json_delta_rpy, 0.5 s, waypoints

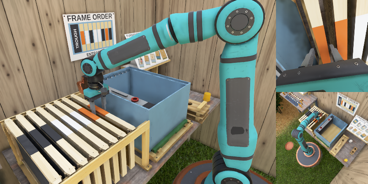R 662 140 266, 0 0 -100, 14 99 0, 51. Base. Camera 95 644 716, 50 -75 -44, -83 -55 -1

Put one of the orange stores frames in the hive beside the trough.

{"arm": {"position": {"x": 1.3, "y": 6.3, "z": -39.2}, "rotation": {"roll": -0.3, "pitch": 0.1, "yaw": 0.0}, "grip": 0.36}, "base": {"forward": 0.0, "left": -0.1, "turn_left": 0.0}}
